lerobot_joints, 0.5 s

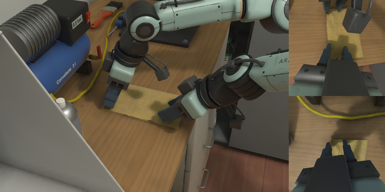R joints -7 43 11 50 -36 62 17, 579 -147 29, 37 0 -93, 0 -100 0, 35. L joints -47 28 -13 105 -75 17 68, 431 -110 31, 63 -33 -71, -46 -89 0, 35. Torso joints 237. Camera 404 461 541, 12 -77 -63, -99 -13 -2
{"right_j1.pos": -7.1, "right_j2.pos": 42.9, "right_j3.pos": 11.1, "right_j4.pos": 50.5, "right_j5.pos": -36.1, "right_j6.pos": 62.2, "right_j7.pos": 17.4, "right_grip.pos": 37, "left_j1.pos": -47.2, "left_j2.pos": 28.4, "left_j3.pos": -12.7, "left_j4.pos": 104.6, "left_j5.pos": -75.2, "left_j6.pos": 16.7, "left_j7.pos": 68.0, "left_grip.pos": 37, "t1.pos": 237.2}

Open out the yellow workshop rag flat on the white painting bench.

{"right_j1.pos": -6.7, "right_j2.pos": 43.1, "right_j3.pos": 10.6, "right_j4.pos": 52.3, "right_j5.pos": -36.3, "right_j6.pos": 60.1, "right_j7.pos": 18.5, "right_grip.pos": 37, "left_j1.pos": -48.0, "left_j2.pos": 29.5, "left_j3.pos": -14.8, "left_j4.pos": 105.4, "left_j5.pos": -78.7, "left_j6.pos": 14.6, "left_j7.pos": 71.8, "left_grip.pos": 37, "t1.pos": 237.2}
